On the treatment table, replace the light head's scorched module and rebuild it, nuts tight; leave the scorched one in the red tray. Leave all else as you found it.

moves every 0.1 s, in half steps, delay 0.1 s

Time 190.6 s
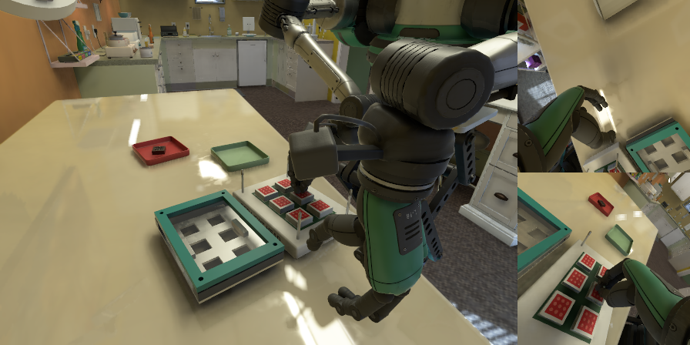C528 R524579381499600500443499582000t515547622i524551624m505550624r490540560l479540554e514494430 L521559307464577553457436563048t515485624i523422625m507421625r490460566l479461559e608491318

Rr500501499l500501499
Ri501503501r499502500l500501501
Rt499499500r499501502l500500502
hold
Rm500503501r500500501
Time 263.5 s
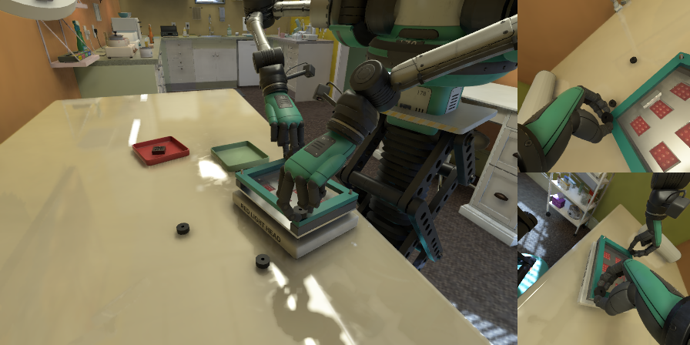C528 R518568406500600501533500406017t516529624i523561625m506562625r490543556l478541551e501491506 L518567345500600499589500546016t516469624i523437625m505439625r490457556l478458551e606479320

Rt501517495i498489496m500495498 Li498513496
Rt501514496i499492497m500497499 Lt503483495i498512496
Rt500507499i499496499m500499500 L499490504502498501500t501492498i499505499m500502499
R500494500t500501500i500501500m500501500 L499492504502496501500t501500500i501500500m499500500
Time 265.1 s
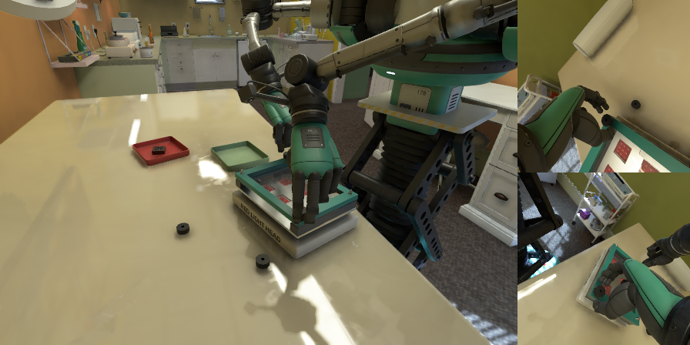C528 R518568406499600500565501424037t515521624i524572625m506573626r490541564l478540557e499493501 L518566346500600500485500599036t516479624i524428625m506427625r490459564l478461556e583486333

R501500498500394500500r500500501l501500501 L501500498498396499500r500500502l501500502
R500500500500394500500r500499501 L501500498498402499500
R500498500500394500500 L501500498500412500500l500500502e475524532
R500500500500394503500r500499501l500499501 L501500498500424500500
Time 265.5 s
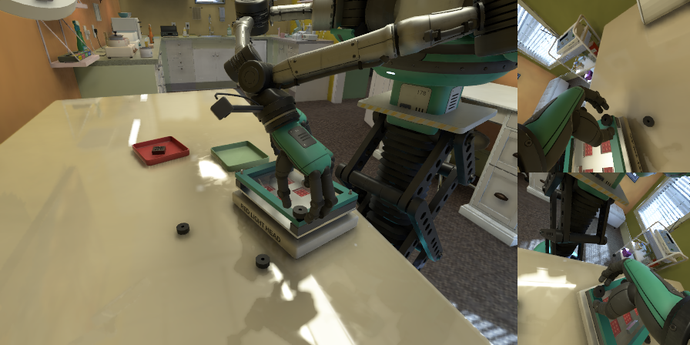C528 R518568406500600500600500491037t515521624i524572625m506573626r490541565l479540559e496496483 L518566346501600500421500561036t516479624i524428625m506427625r490460566l479461558e575495342

R497500500500394503500e506490411 L501498498497432500500
R497500500500394503500 L501498498499436502500
R497500500500394503500 L500500500500436500500
R499502502500394503500 L500500500500436500500
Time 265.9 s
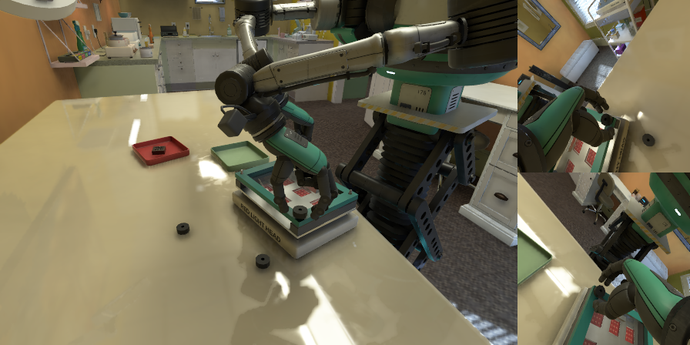C528 R518567406501600499577500564037t515521624i524572625m506573626r490540566l478539560e497495465 L518566346500600500401500512036t516479624i524428625m506427625r490460566l479461560e572499347

R499500502500394503500e515464444 L500500500499438502500
R499500502500394503500e516450450 L501498498499438502500
R500500500500394503500 L503500500500436500500
R500500500500394503500 L502500501500436500500
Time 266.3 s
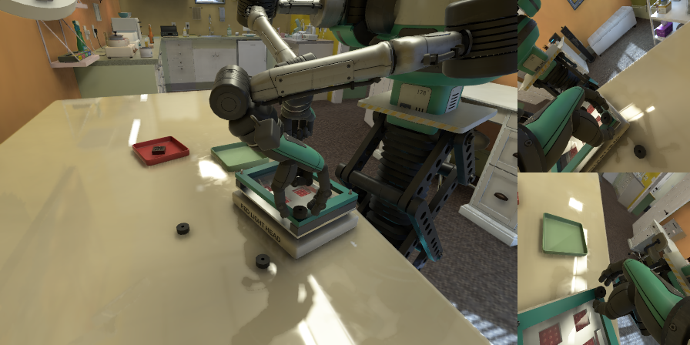C528 R518567406501600499509501600037t515521624i524572625m506573626r490540566l478539560e500488454 L518566346500600500406500465036t516479624i524428625m506427625r490460566l479461560e573501347

R499498502502396501500 L499498502499436502500e526498467
R499498502502396501500 L500498500499436502500
R502500501500394500500 L502498501500436500500
R502500501500394500500 L502500501502436501500
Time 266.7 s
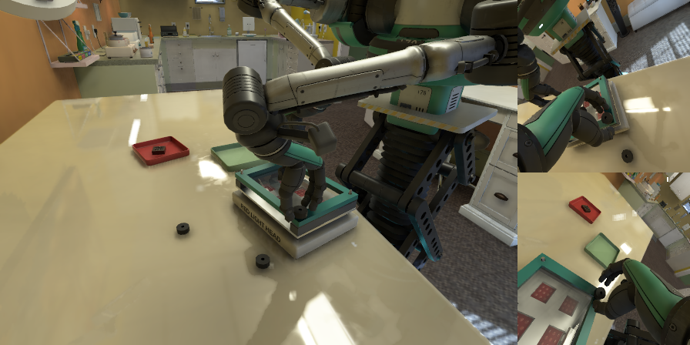C528 R518567406500600500436500577037t515521624i524572625m506573626r490540566l478539560e501482452 L518566346500600500433500426036t516479624i524428625m506427625r490460566l479461560e578502340

R502500501500396500500 L502500501500436503500
R502500501500396500500 L502500501499434502500
R502500501500396500500 L502498501500428500500
R502500501500396500500 L500498503502418501500
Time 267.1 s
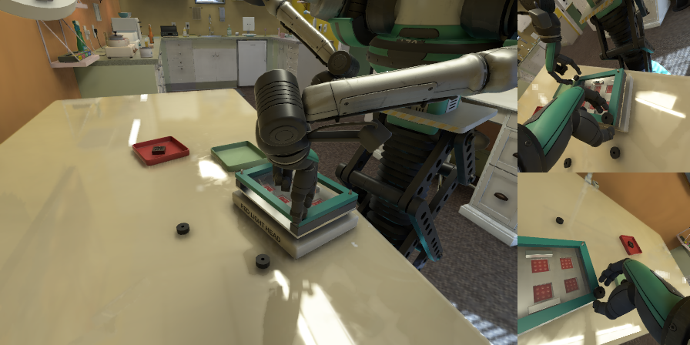C528 R518568406500600500400500508037t515521624i524572625m506573626r490540566l478539560e500475461 L518566346500600500476500403036t516479624i524428625m506427625r490460566l479461560e588503330

R503502500498396499500e487510616 L502500501500408503500
R503502500498396499500e488550646 L502502501499398502500
R500502500498412499500e498560633 L500502503500398500500
R497498500497440500500e507544591 L500498503500408503500
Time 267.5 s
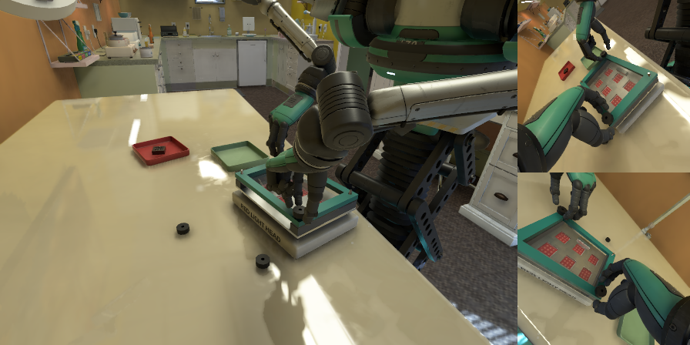C528 R519568406501600501423501436037t515521624i524572625m506573626r490540566l478539560e498476483 L518566346500600499542499409036t516479624i524428625m506427625r490460566l479461560e606503320

R497502500497464500500e507534556 L503502502500416503500e553480483
R497502498498482499500 L502502501500432503500
L500504503502452501500
R498500499500500500500 L499500502502474501500
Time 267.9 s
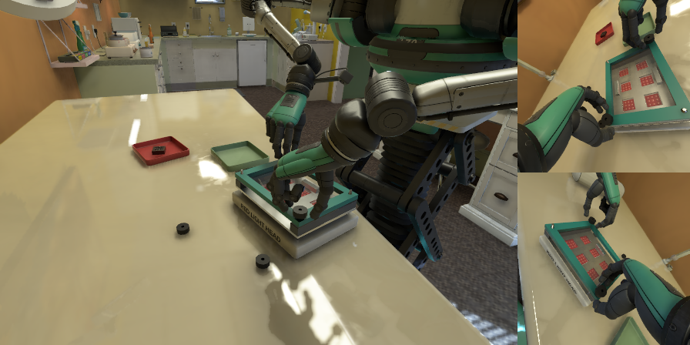C528 R518569406500600500448500415037t515521624i524572625m506573626r490540566l478539560e499483497 L518567346500600499587500450036t516479624i524428625m506427625r490460566l479461560e617498316

hold
L500500500
hold
hold
hold
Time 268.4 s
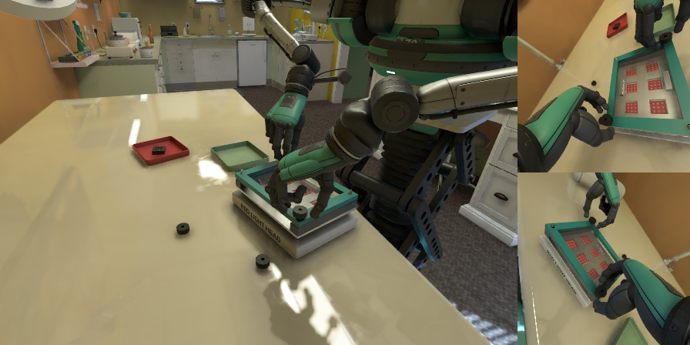C528 R518569406500600500448500415037t515521624i524572625m506573626r490540566l478539560e499483497 L518567346499600500592501460036t516479624i524428625m506427625r490460566l479461560e618497316

R500500500500502500500t500505500i500495500m500494499e499508504 Lt499495500i500506500m500505500
R500500500500504500500t500511500i500489500e499514504 L501500498498504499500t499490500i500511500m500511500
R500500500500506500500m500494499e498514506 L501500498498506499500t500497500i500502500m500501500
R500498500500510500500t500504500i500495500m500495500e498514503 L501500498500510500500t501489497i499505498m500505498r500500498l500500498
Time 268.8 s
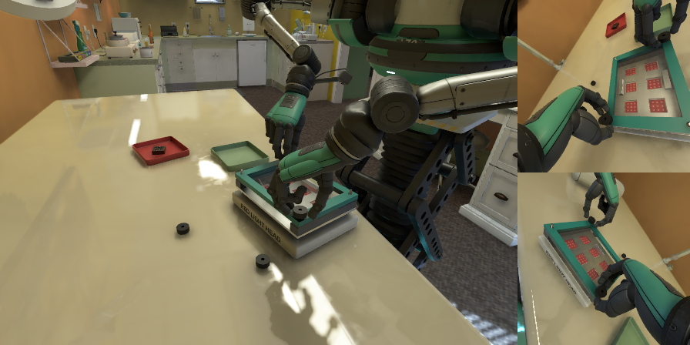C528 R518569406500600500446500416024t515527624i524565625m506568625r490540566l478539560e499484497 L518567346500600499591500459023t515473624i524435626m506434625r490460566l479461560e618497316

R500498500500524500500t500498500i500498500m500496500 L501500498502524501500t500502500i500503500m500503500r500501500l501500500
R500500500500542500500i500499500m500496501 L500500497500540500500t500496499i500504499m500503499r500500499
R500500500500566500500t501508498i499496499m500499499r500500499l501500499 L498500496500566497500t501488497i499507498m500505498r500500498l500499498
R499502502500588500500t501513497i499493498m500497498r500500497l501500497e487518408 L500502497500588497500t502478493i498511496m499509496r500500497l500500497
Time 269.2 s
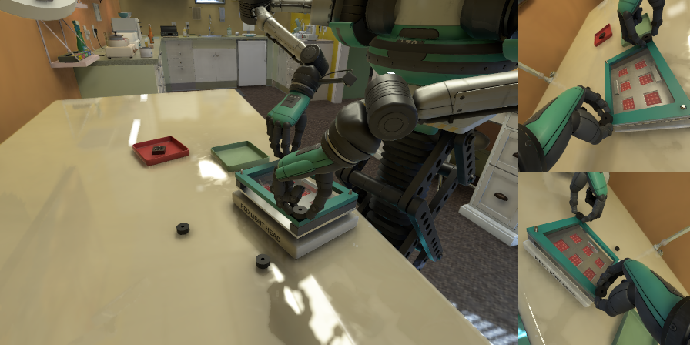C528 R518569406500600500428500431021t515527624i524563626m506564626r490540566l478539560e498487494 L518567345500600499579500439020t515471623i524436625m506436624r490460565l479461559e617499316

R497502500502604501500t501515496m500496497 L500500497500600500500t502479493i498512496m499510496r500500497
R496500499502610501500t501516496i499491497m500495498r500500497e500528388 L500500497500604500500i498513496r500500497l501499498
R497500500502612501500t502518494i498490497m500495498r500500497l501501497e507516395 L500500497500600500500t501480493m500510497r500500497l501499498
R497500500503614500500t503521493i498489496m500494497e515486398 L500500497501590498500t501481493i498514496l501499498
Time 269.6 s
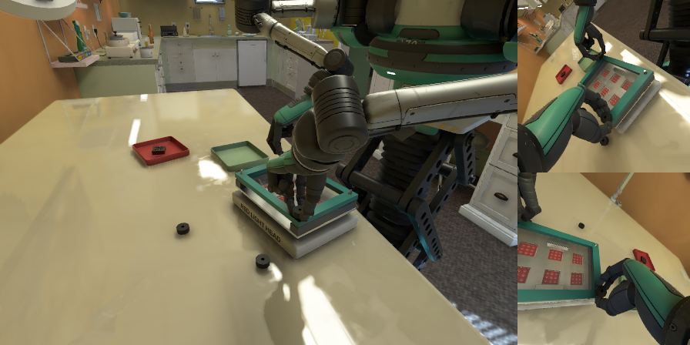C528 R518569406500600499400500500018t514530624i524562625m506562624r490540563l479539557e496492474 L518567346500600500518500402016t516468623i524437625m505437624r490460562l479460556e602504322

R497500500503614500500t504524492i498489496m499493497r500500497e521456407 L500500497500578500500r500500497l500500498
R496500502502614501500t504524491i498488495r500500497l500500498e524444424 L500500497498568499500
R497500500502614501500i498488496l500500498 L500500497498564499500r500499497l500500498
R497498500500614500500t504525491m500494498r500501497l500500498 L500502497498564499500
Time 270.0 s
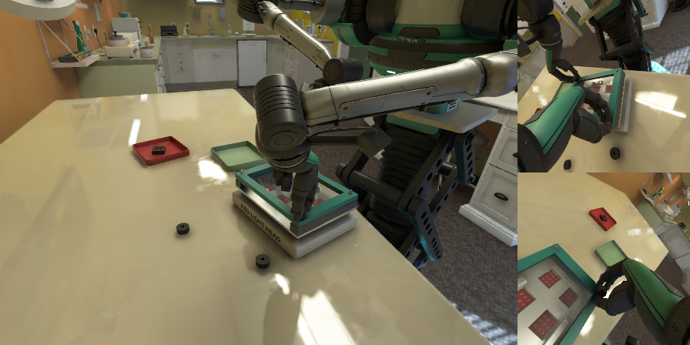C528 R519569406500600499433500574017t514530624i524561625m505561624r490540559l479540554e500486455 L518567346500600501462501407015t514467623i524437625m505436625r490460559l479460553e586504332

R496498502500614500500 L500502497498562499500
R496500502501614498500 L501500496498562499500t504481493m500511495r500499499l500499499
R497500500500614497500t504523492r500501499l500501499 L501500496497562500500
R497498500498614499500 L499500494497562500500
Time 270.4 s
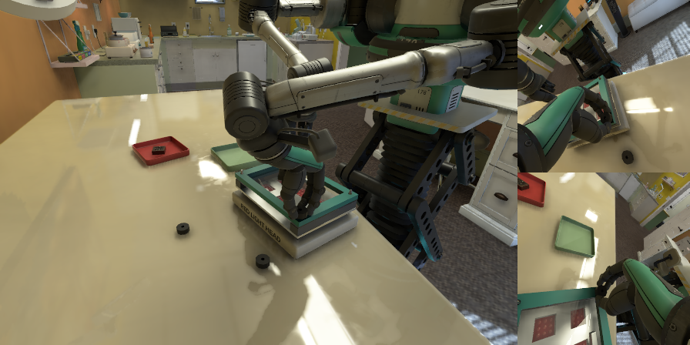C528 R519569406500600500510500599016t514530624i524562625m506562624r490541557l479540552e500492453 L518567346500600502425501434015t513467623i524438625m505436625r490459557l478459552e577503342

R497498500500616500500t504520493i497489496m500495498r500501499 L499500494497564500500r499499499l500499499
R498500499498616499500r499501499l500501499 L499500494497564500500
R498498499498614499500t505519493e485504580 L502500494498562499500
R500498500498614499500t505520493i498488496r499502499 L500500493500562500500
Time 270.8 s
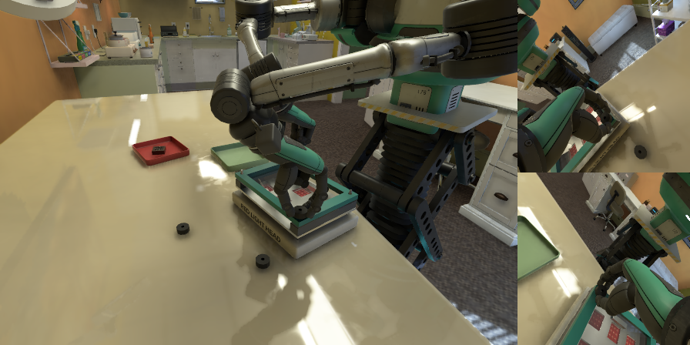C528 R518569406500600500581500559017t514531624i523562625m506562624r490542556l478541551e497497464 L518567346500600501403500476015t513468623i524438625m505436624r490458556l478458551e572502348

R501498498498614499500t505523492i498487495m500493497 L500500493499562502500
R501498498498614499500i498486495 L500500493499564502500t506480493r500499500
R501498498497616500500 L500500493499566502500
R500498497497614500500t504524491 L500500493499568502500
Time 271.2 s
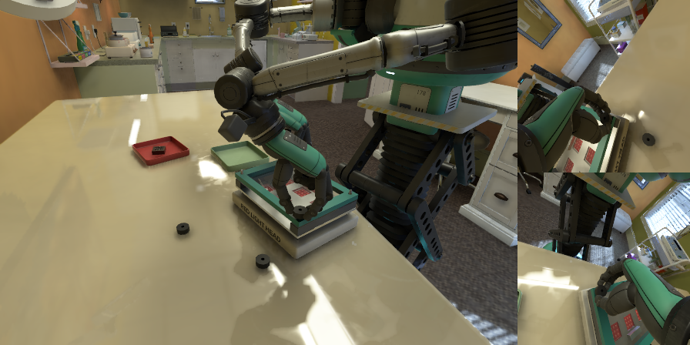C528 R518569406500600501598501479017t515531624i523562625m506562624r489543556l478542551e496497483 L518567346501600501403501522015t513468623i524439625m505437624r490458556l478458551e572499347

R500498497498608499500e519480589 L500500493499574502500
R500498497498602499500 L500500493499582502500
R501498498497588500500 L500500493499590502500
R502496497496566499500 L500500493502602501500t507478492i498510496m500509496
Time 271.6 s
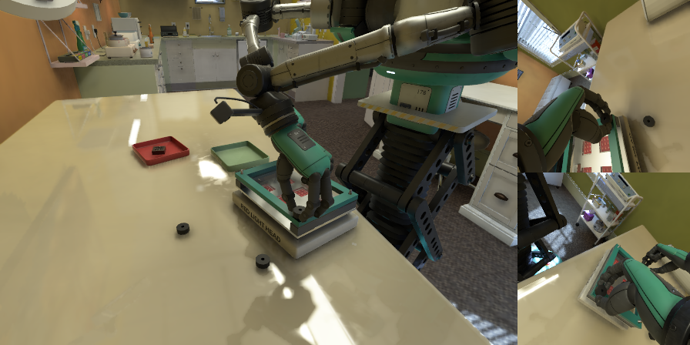C528 R518569406500600502555501417017t515531624i523562625m506562624r489543556l478542551e500494501 L518567346501600500430500572015t513469623i524440625m505438624r490457556l478458551e575494342

R501496496496540499500 L502500494502610501500
R501496496497518500500 L502500494502612501500e558470445
Rt504520493i498488496m500496499 L501500496502612501500
Rt503518494i499489496m500497499 L500500497500612503500t504476491m501507497
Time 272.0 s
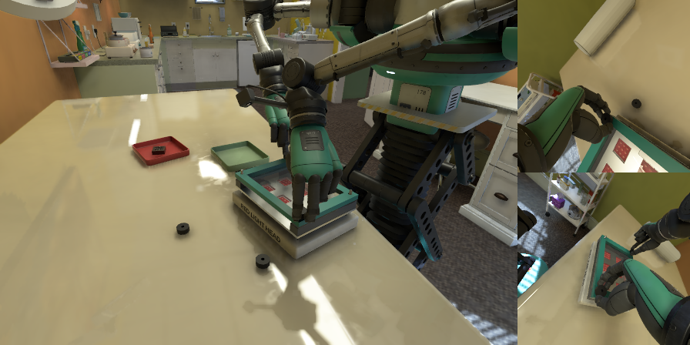C528 R518569406500600500532500405017t515531624i523562625m506562624r489543556l478542551e502492506 L518567346501600500503500600015t516470624i524440625m505439624r490457556l478458551e584486333

Rt503520493i498488495m500496498 L501500498500612503500
Rt504522492i498486495m500494498 L503500500503610502500
Rt504524491 L502500501503596502500t501476491m500506497
L502500501502570501500
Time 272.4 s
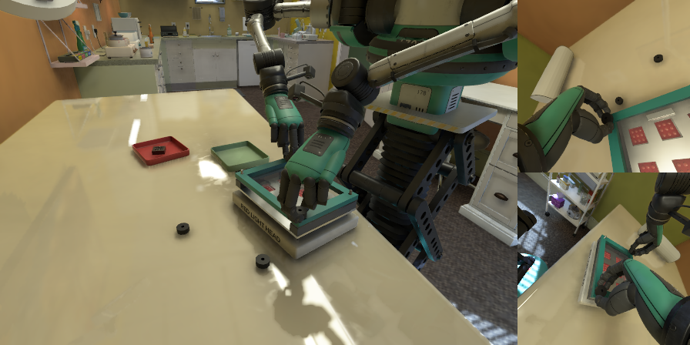C528 R518569406500600500532500405017t515531624i524562625m506562624r489543556l478542551e502492507 L518567345501600499574500568015t518469624i524438625m506439624r490457556l478458551e599481323

R500496497500500500500 L502500501502542501500
L502500501503518502500t500478491
L502500501503506502500
Rt503521493i498487496m500495498
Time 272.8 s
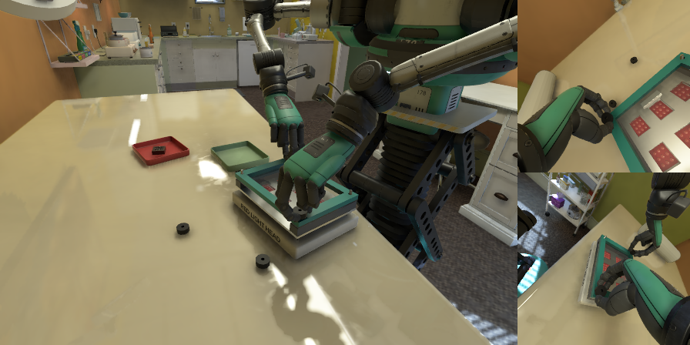C528 R518569406500600500532500405017t515531624i524562625m506562625r489543556l478542551e502492507 L518567345500600499589500546015t518469623i524438625m506438624r490457556l478458551e606480320

Rt504523492i498486495
Rt502512497i499493498m500497499 L502498501502498501500t500489497i499506498m500504499
Rt500501500i499500500m500499500 L502498501502496501500t500500501i500501500m500501500
R501494498t500499500i500501500m500501500 L500496503502494501500t500501500i500499500m500499500
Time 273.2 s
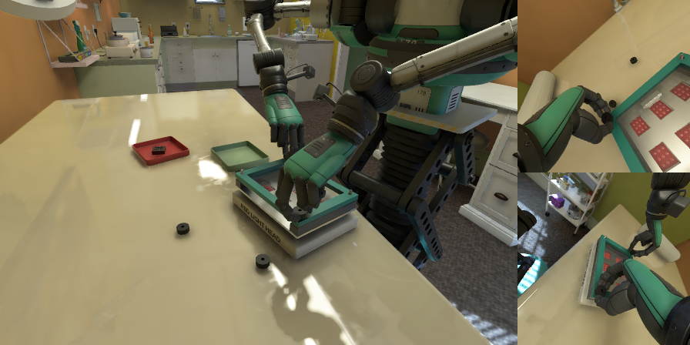C528 R518569406500600500532500405017t515530624i524562625m506562625r489543556l478542551e502492507 L518567345500600499589500546016t517469623i525438625m506438624r490457556l478458551e606480320

R501494498t500499500i500502500m500502500 L500496503502492501500t500501500i500498500m500498500
R500494500t500499500i500502500m500503500 L500496503502484501500t500501499i500498499m500498499
R500496500t500499499i500503500m500503500 L502494501500470500500t500502500i500497500m500497500
Rt500493499i500508500m500508500r500498504l500499503 L502496501500446500500t499507500i499493500m500493500r500502503l500502503e460498519
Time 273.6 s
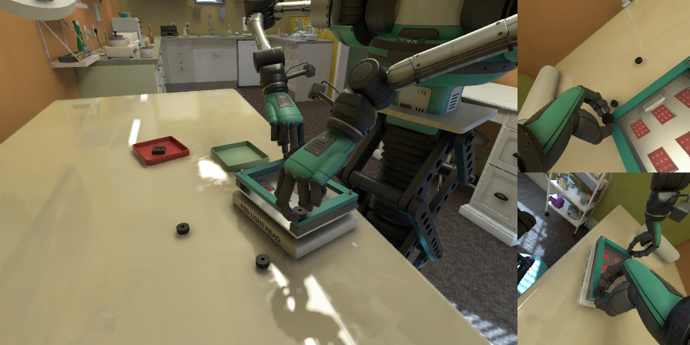C528 R518568406500600500532500405023t515527625i524565626m506565625r489543556l478542551e502492507 L518566345500600499584501555021t517472624i525435625m506436624r490457556l478458551e605480320

R500498500t501492500r500499503 L500500500500416500500i499493501m500493501r500503504l500501503
R499500502500490500500t501495500r500498507l501498506 L497500500500396500500t498505500m500494501r500502506l501502506
R499500502500474500500r500500504l501499503 L497500500498390499500l501500504
R499500502502452501500r500500504 L498500499498390499500t499501501i500499500l500500503
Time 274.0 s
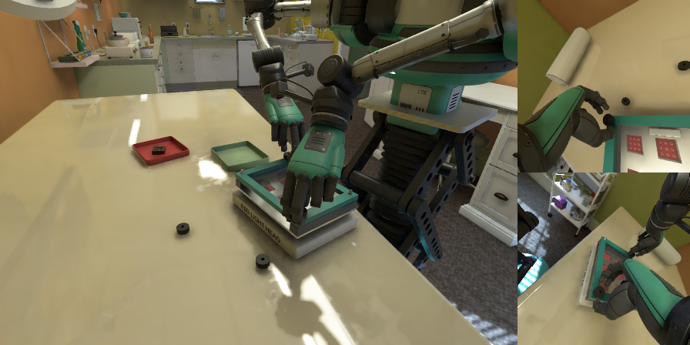C528 R518568406500600500538500407037t515520624i524572626m506572625r490541561l478540555e502492506 L518566345499600500534500594035t516478624i524428625m506428625r490460561l478460555e594482326

R500500500502428501500r500500502l500500502 L500500500498392499500r500500502l500500502
R501500498500410500500r500500502 L500500500500392500500r500500502
R500500497500400500500r500500502 L498500499500390500500r500500502
R498500499500398500500l501500502e482506414 L501502498500394500500r500500502l501500501
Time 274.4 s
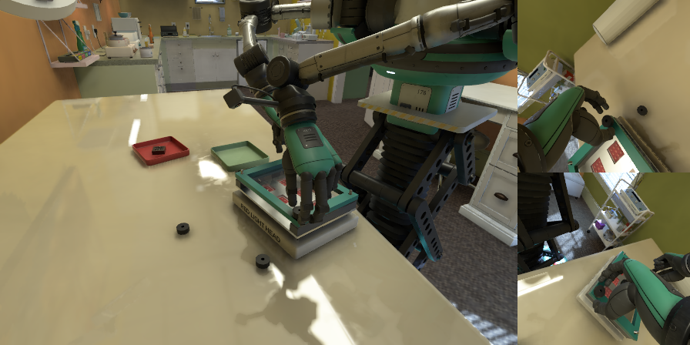C528 R518568406500600500581500441037t515521624i524572626m506572625r490541564l478539558e499494498 L518566345500600500456500590036t515479625i524428625m506428625r490460564l478460558e581490336

R500498500500398500500r500499501 L501502498500402500500r500500502
R500498500500398500500 L501500498498412499500e473518535
R500500500500398503500r500499501 L501498498498424499500l500501501e478504531
R500502500500398503500 L500498500500432500500
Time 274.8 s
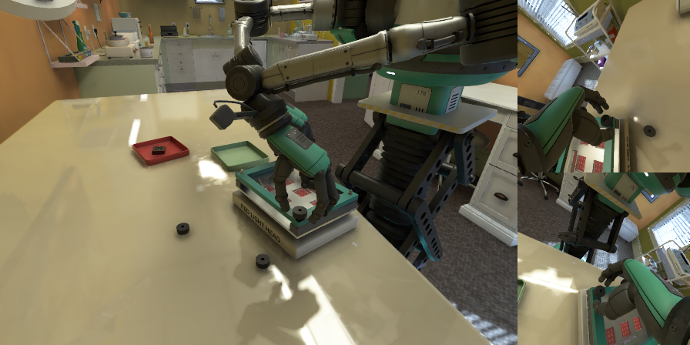C528 R518568406501600500599499513037t515521624i524572626m506572625r490541565l479539559e496496480 L518566346501600500408501539036t515479625i524428625m506428625r490460566l479460559e574497344

R498500499500398503500 L500500500500438500500
R497502500500398503500 L501502498499440502500
R497500500500396503500 L501500498499438502500
R499500502500398503500e513480443 L500500500500438500500
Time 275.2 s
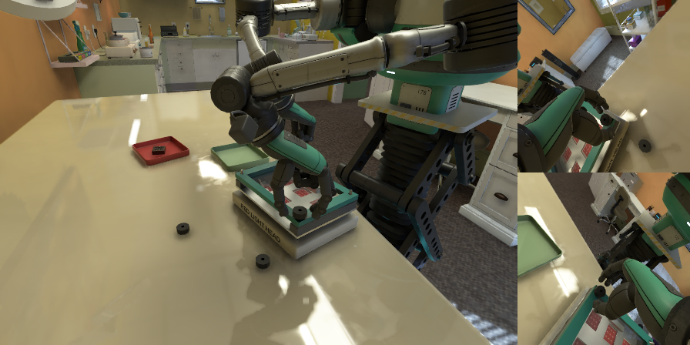C528 R518568406501600499563500578037t515521624i524572626m506572625r490540566l479539559e497495463 L518566345500600500400500493036t515479625i524428625m506428625r490460566l478461560e572499348

R499500502500398503500e514458449 L500498500500438500500
R499500502500398503500 L502500501499438502500
R499502502500398503500e510464475 L503500500499438502500
R500504500502398501500 L502502501500438500500
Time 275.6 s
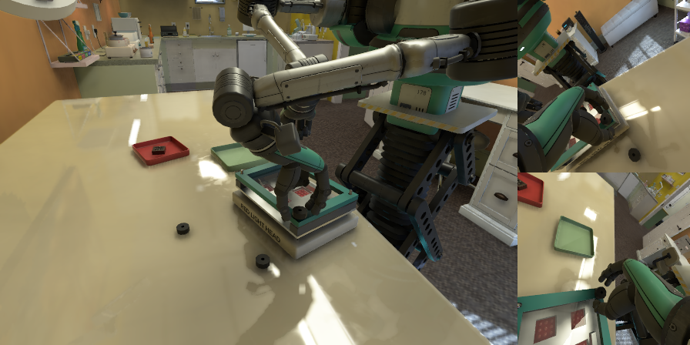C528 R518568406500600500492500600037t515521624i524572626m506572625r490540566l479539559e500489453 L518566346500600500414500449036t515479625i524428625m506428625r490460566l478461560e573502346

R500502500502400501500 L500502500500440500500
R502502501500412500500 L500504500499446502500
R502502501500436500500 L500502500500460503500
R502502501500462500500 L502502501502476501500
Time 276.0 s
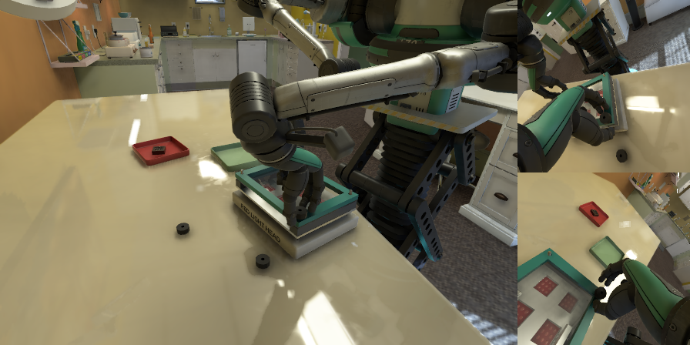C528 R518568406500600500430500572037t515521624i524572626m506572625r490540566l479539559e501483452 L518567345500600500443500418036t515479625i524428625m506428625r490460566l478461560e579503339

R500502500500484500500 L500502500500490500500
L500500500
hold
hold
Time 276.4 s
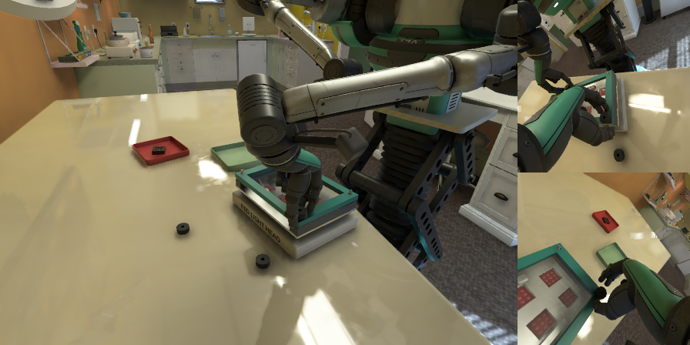C528 R518569406500600500422500563037t515521624i524572626m506572625r490540566l479539559e501481453 L518567345500600500449500414036t515479625i524428625m506428625r490460566l478461560e581504337

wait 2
L500500503
L501500506
L500500507
hold
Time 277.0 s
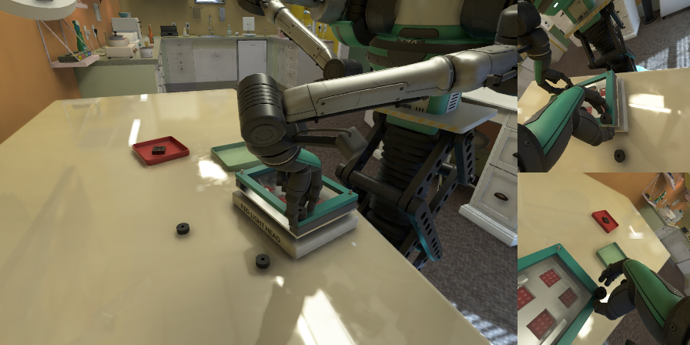C528 R518569406500600500423500563037t515521624i524572626m506572625r490540566l479539559e501481453 L518567346500600500449500414036t515479625i524428625m506428625r490460566l478461560e582504336

L499498504
hold
hold
hold
Rt500504501i500494500m500495501 L500500500500502500500t500493500i500506500m500505500
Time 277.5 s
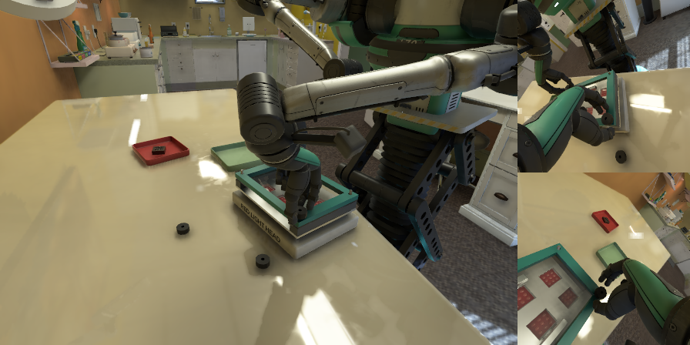C528 R518569406500600500423500563037t515521624i524572626m506572625r490540566l479539559e501481453 L518567347500600500449500414036t515479625i524428625m506428625r490460566l478461560e581504337

R502500501500504500500t500510501i500489500m500490501 L500500500500504500500t500489500i500511500m500511500
R502500501500508500500t500511500i500494500m500493500 L500500500500506500500t500493499i500503500m500502500r500500499
R503498500500512500500t500505500i500494500m500494500 L500500500500510500500t500498500i500501500m500501500r501500500
R502498501500524500500t500503499i499499499m500499499 L502500501500516500500t500500499i500503500m500503500r501500500
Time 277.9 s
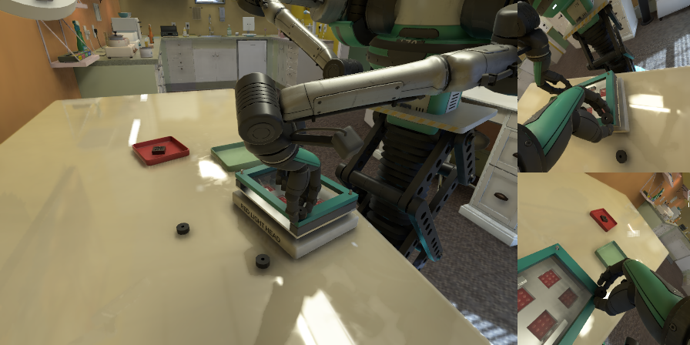C528 R519569406500600500425500566022t515527625i524564626m506564626r490540566l479539559e501482453 L518567347500600500446500416023t515472625i524434625m506434625r490460566l478461560e581504337

R500500500500540500500t501511497i499495498m500496498r500500498l500500498 L502498501500524500500t500491498i499506499m500506499r500500499l500500499
R500500500500568500500t501518494i499493497m500493496r500500497 L500498500500540500500t501481494i499510497m500509497r499500497l501500497
R500500500500596500500t501512496i499495498m500495497l501500497 L499498502500554500500t502477493i498510497m500508496
R500498500500608500500t502514496i499494499m500494498r500500497e497526505 L499498502500560500500t502477492i498511496m500508496r500500497l501499497
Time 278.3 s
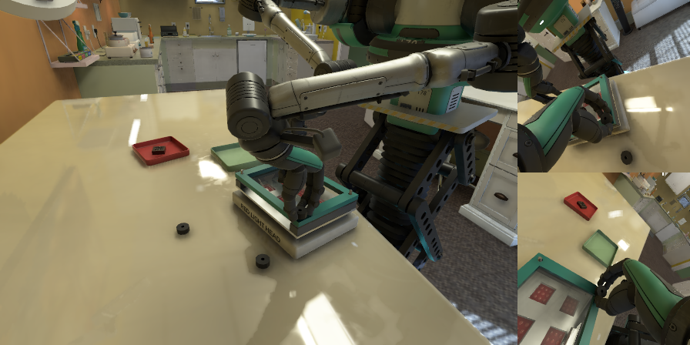C528 R519569406500600500457500590017t515530624i524562624m506563625r490540564l478539558e501485451 L518567346500600501427500431017t515470624i524437625m506438624r490460564l479461558e578504341

R499498502500612500500t502515495i499493498m500493497r500500497l501501498 L499498502500562500500t502477491m500508496r500500497l501499497
R500498500497612500500t503518494i499492497m500491496l500500498 L500498500498562499500t502476491i498514495m499510496
R500498500497612500500t503520493i498491497m500490496r500500497l500500498 L500498500498562499500r500500497l500500498
R500498500498612499500t503521493i498490497l500500498 L500498500500562500500t502477492r500499497l500500498
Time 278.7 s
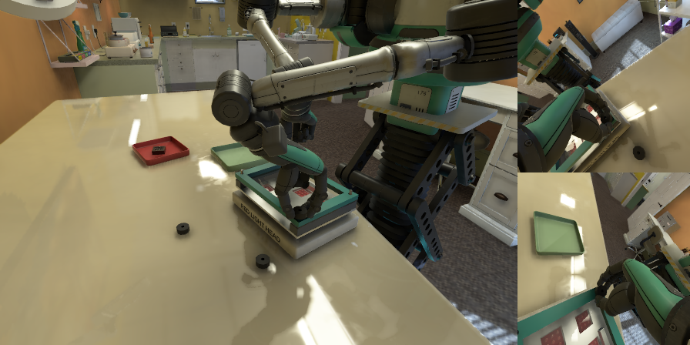C528 R519569406500600500537500593017t515530624i524561624m506563624r490540561l479540555e500491455 L518567347500600500405500470016t515469624i523437625m506438624r490460561l479460555e573502347

R500498500498612499500t503522492i498488496m499488495r500501497l500501498 L500498500500562500500
R500498500498612499500l500501498e486502576 L500498500500562500500r500499498l500499498
R502498501498614499500 L500498500500564500500e500474493
R502498501498614499500m500489496r500501498l500501498 L500498500500566500500
